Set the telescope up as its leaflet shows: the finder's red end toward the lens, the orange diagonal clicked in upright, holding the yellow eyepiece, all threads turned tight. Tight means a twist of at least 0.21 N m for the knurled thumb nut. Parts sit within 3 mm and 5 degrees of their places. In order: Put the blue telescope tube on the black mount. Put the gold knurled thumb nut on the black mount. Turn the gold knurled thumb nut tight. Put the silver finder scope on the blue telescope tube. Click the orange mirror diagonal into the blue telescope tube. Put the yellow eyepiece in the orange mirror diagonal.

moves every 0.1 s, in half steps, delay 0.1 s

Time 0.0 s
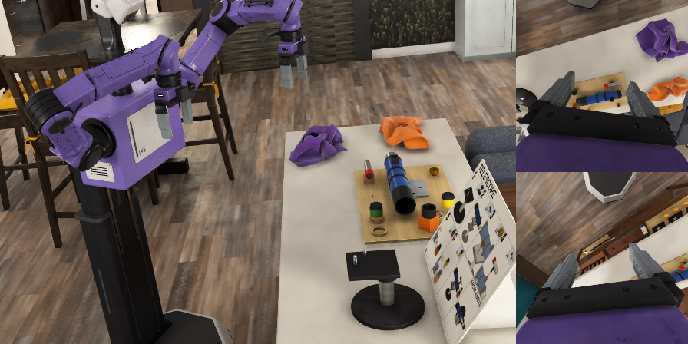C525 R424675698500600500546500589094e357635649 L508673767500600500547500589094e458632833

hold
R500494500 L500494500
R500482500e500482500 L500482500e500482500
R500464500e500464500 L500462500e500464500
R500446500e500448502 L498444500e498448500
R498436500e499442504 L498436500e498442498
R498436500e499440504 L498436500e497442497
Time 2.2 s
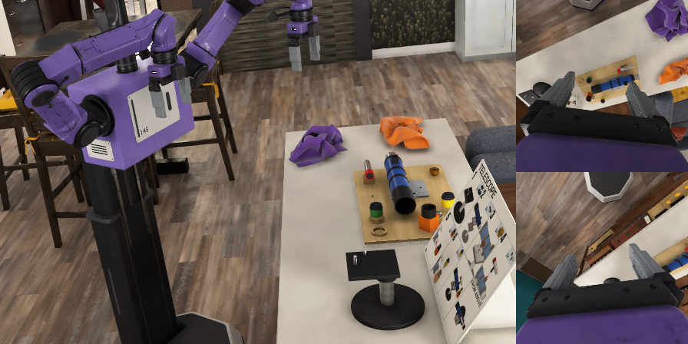C525 R427656684500600500558500582094e355616645 L518654741500600500558500582094e475614817

B554496427
L497498497 B556496425
B556496426
R498500498 B554496428
B551497434
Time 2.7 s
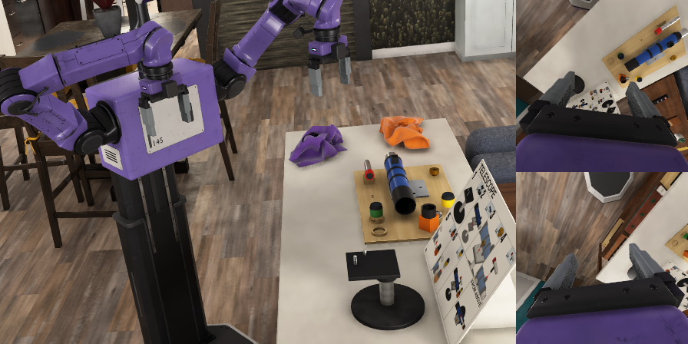C525 R426656654500600500578500563094e346616636 L530655683500600500578500563094e507614769

B545497443
B537498451
B528499463
L496496509 B518499477
R500498508 L500498510 B508499489
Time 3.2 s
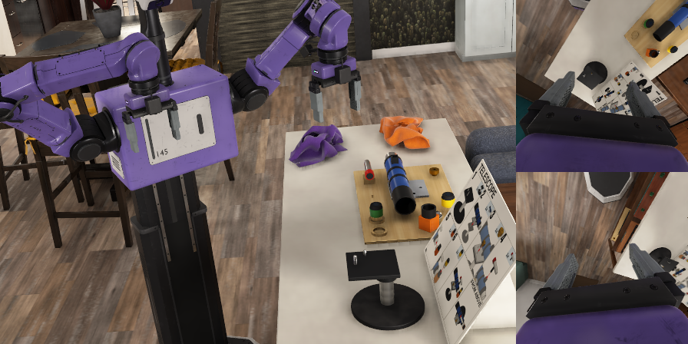C525 R420657632500600500588500547094e338616630 L528655641500600501588500547094e524613724

R502498509 L501498513
hold
hold
hold
hold
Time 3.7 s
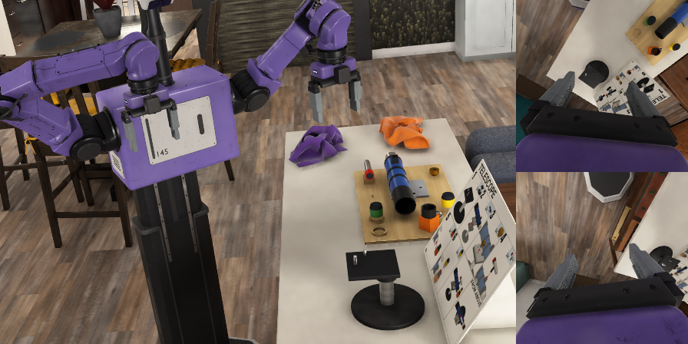C525 R421656633500600500588500547094e338616630 L528654642500600500588500547094e525614724

hold
hold
hold
R500498502
hold
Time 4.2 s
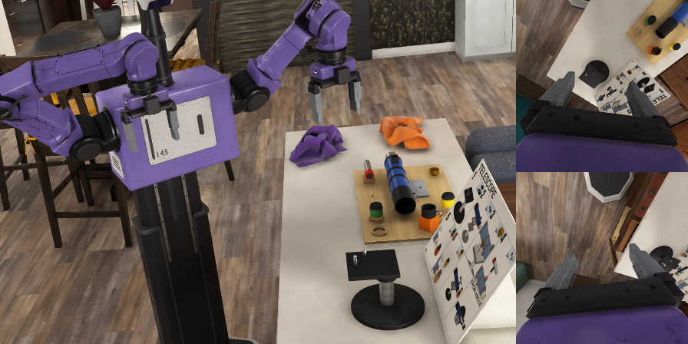C525 R420656633500600500588500547094e338616630 L528654642500600500588500547094e525614724

hold
L509512516500488500500 B500500500
L518526539500472500500
L536548569500450500500
L549568595500432500500e541540595
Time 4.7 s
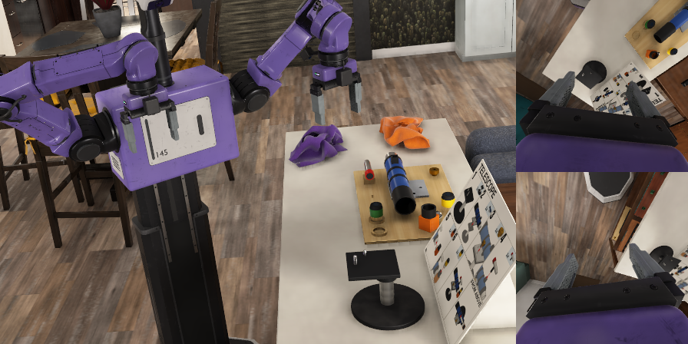C525 R420656632500600500588500547094e338616630 L530657644500600500584500554094e525614726

R502500502 L559582613500420500500e559576611
L561590622500412500500e571616616
L562592626502408500500e569650614
L562594626502408500500e558678607
L562592626502408500500e541704595
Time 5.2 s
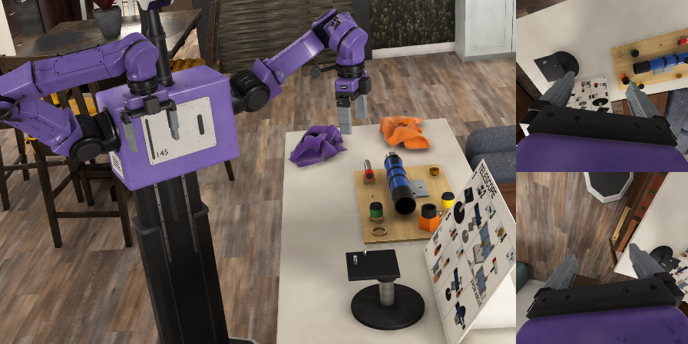C525 R420656632500600500588500547094e338616630 L542676671500600500535500594094e539638753

L563594624500408500500e515714581
L565594625502406500500e487698577
L567594625502406498500e462660580
L566596629502404498500e442614586
L567594632504404499500e430580595
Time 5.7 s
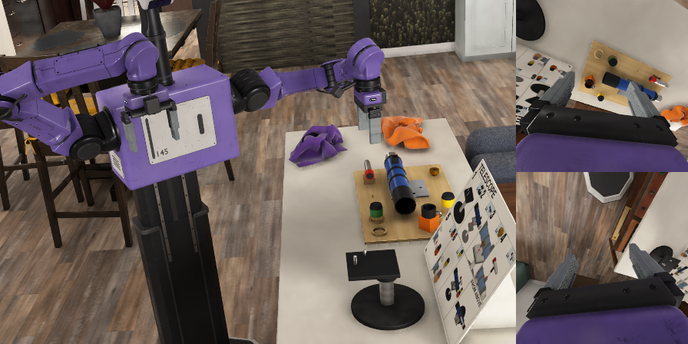C525 R421657632500600500588500547094e338616630 L554693693499600498478501597094e539671766

L567592633504404499500e425552592
L567594633504406499500e421530589
L567598632504408499500e422510583
L566600629502410498500e427498572
L564600627502412498500e432504559
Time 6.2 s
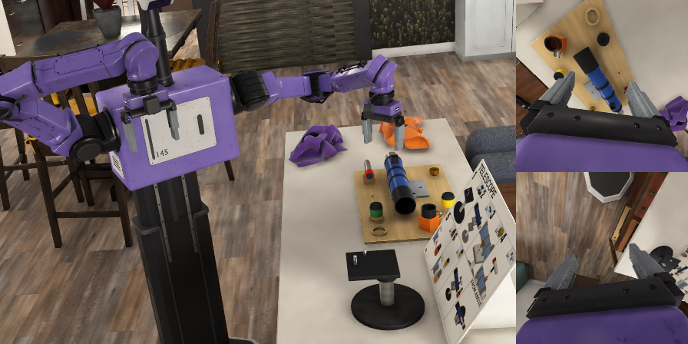C525 R420656632500600500588500547094e338616630 L566713719499600499422500563094e524683784

L563602622502414498500e439518544
L556604611502422498500e451532526
L547604594502434498500e462536514
L531588564500454498500e472532506
L519570537500474498500e482528500
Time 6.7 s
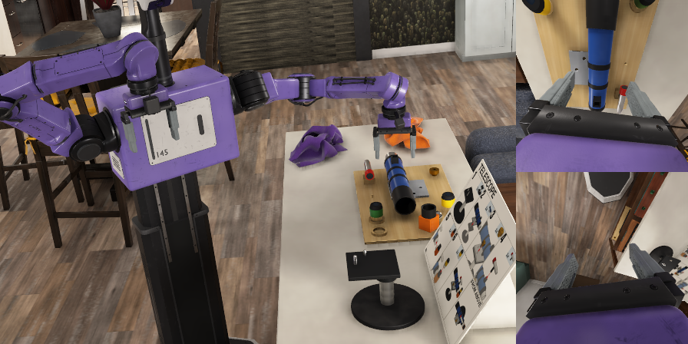C525 R420656632500600500588500547094e338616630 L577733741499600500401499513094e512686792

L509542516
L503522507
hold
hold
L500500500
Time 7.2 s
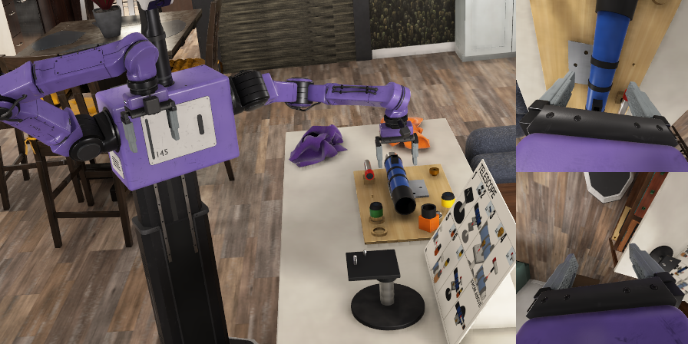C525 R420656632500600500588500547094e338616630 L579741744500600500400500505094e510690792

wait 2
L500514500
L498530500
L498550502
L498564502e493522494
L500568500e494526490
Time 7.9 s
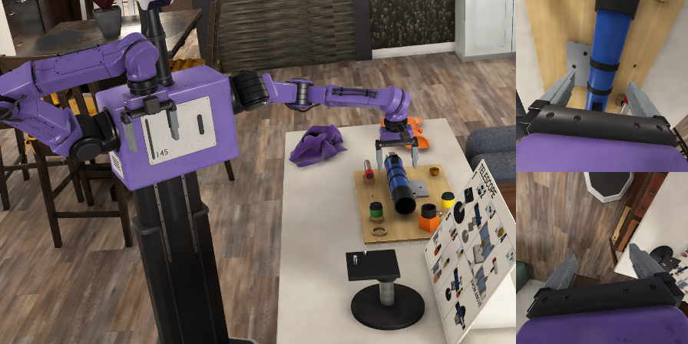C525 R420656632500600500588500547094e338616630 L579744744500600500400500505094e510691792

L500566500e494526490
L500554500e496520491
L498542500e497514495
L498524500e498508498
Le498504500
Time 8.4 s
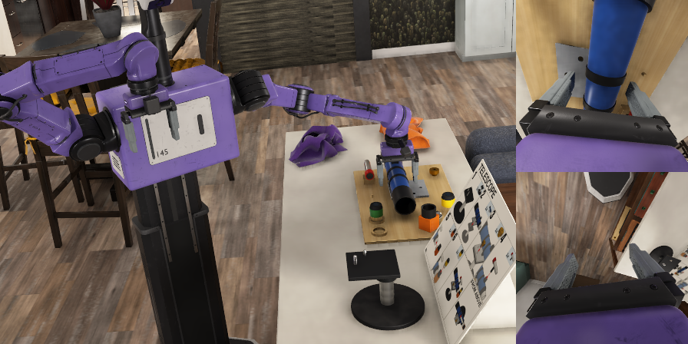C525 R420656632500600500588500547094e338616630 L579757744500600500400500505094e509695790

hold
L500500500
hold
hold
L500500500502500500460
L500500500502500500460
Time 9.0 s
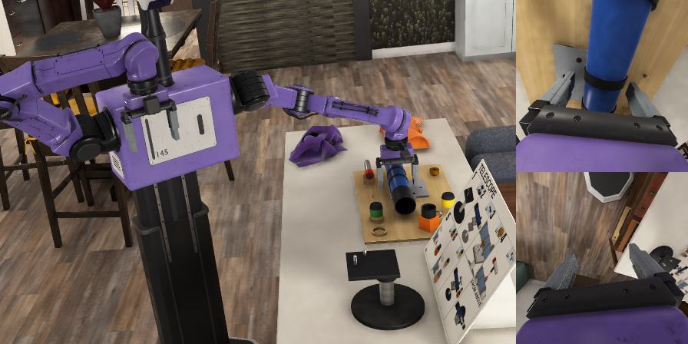C525 R420656632500600500588500547094e338616630 L579758744500600500400500505091e509696790

L500500500500500500460
L500500500500500500490
L500500500500500500490
L500500500500500500490
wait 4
L500476500
L498450498500502500500e501486506
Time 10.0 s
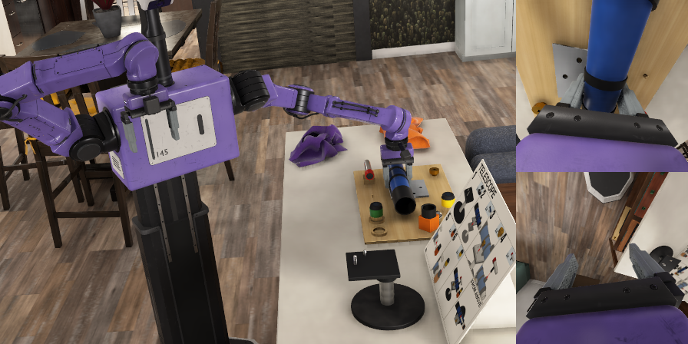C525 R420656632500600500588500547094e338616630 L579758744500600500400500505057e509696790

L496412481500512500500e511474506
L489390459500526500500e522466503
L481384426500546500500e539462492
L475398398500564500500
L473418381500574500500
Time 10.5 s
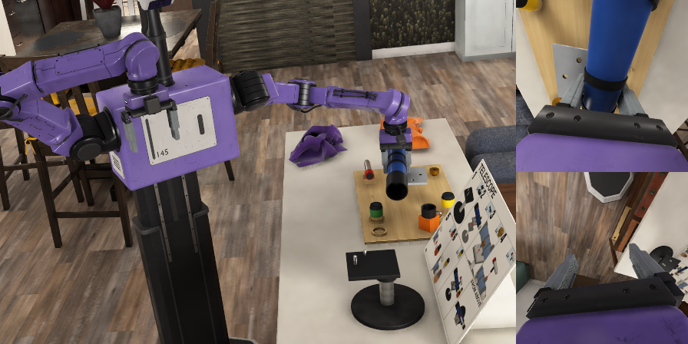C525 R420656632500600500588500547094e338616630 L577741737500600500402500521057e511691791

L470436375500580500500
L469446372500582500500e566468451
L467452372498582500500
L467454372498582500500
L469458372498582500500
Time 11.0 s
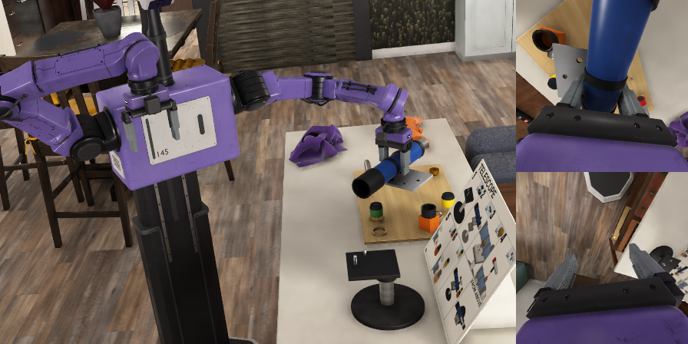C525 R421656632500600500588500547094e338616630 L572730712500600501429499570057e524683783

L469462372498582500500
L469466372498582500500
L469468372498582498500
L469468372498582498500
L469468372498582498500
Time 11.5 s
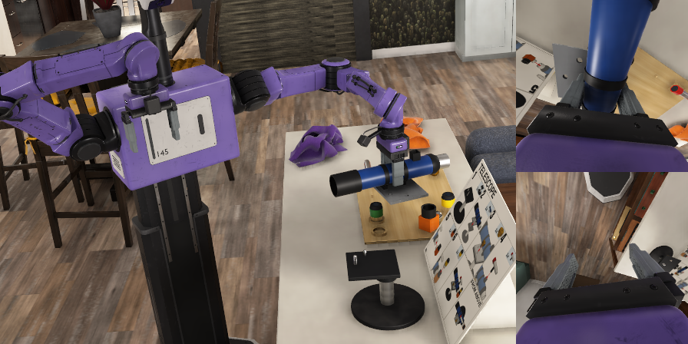C525 R421656632500600500588500547094e338616630 L566724686500600501479499598057e538670768

L469470372498580500500
L469472372498580500500
L469472370498582500500
L467472370496582499500
L467472370496582499500e494462378
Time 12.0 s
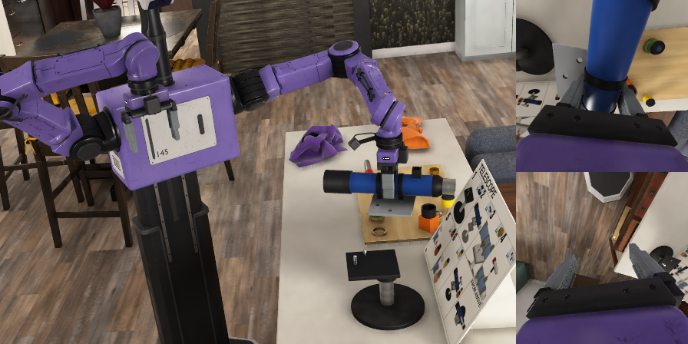C525 R421656632500600500588500547094e338616630 L560719658500600501541499591057e545650739

L467474370496582499500e488478379
L467476370498582500500e481490379
L467478370498582500500
L467480370498582500500
L465484371496582499500
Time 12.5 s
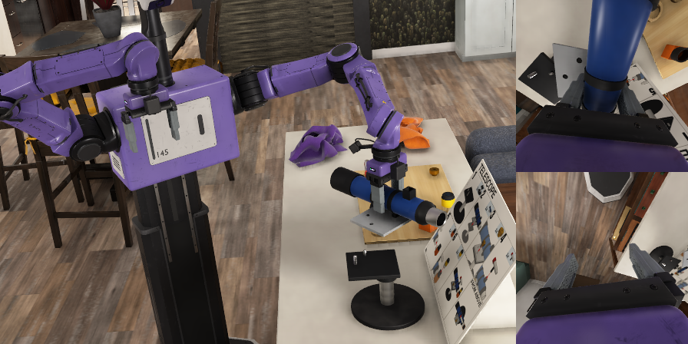C525 R421656632500600500588500547094e338616630 L555716635500600501581500558057e543647719

L467488372496582499500
L468496374496580499500
L469506381498574500500
L475522410498556500500
L483530445498534500500
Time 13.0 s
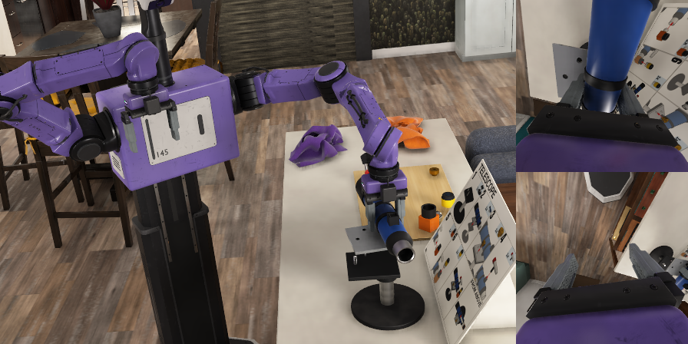C525 R421657632500600500588500547094e338616630 L548717608499600501600501502057e529653689

L493526476
L498512491496506499500
hold
Le504506501
hold
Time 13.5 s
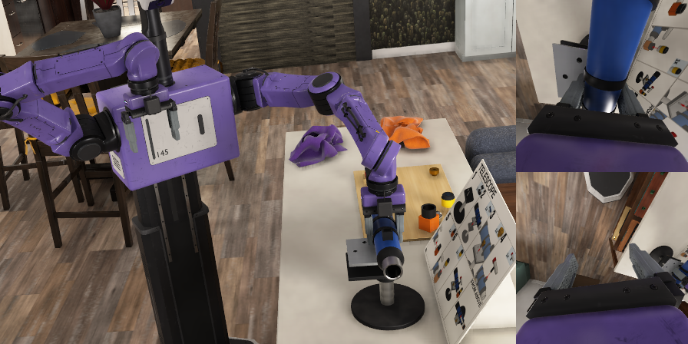C525 R421656632500600500588500547094e338616630 L548721605500600499600500495057e527656686

hold
hold
hold
hold
hold
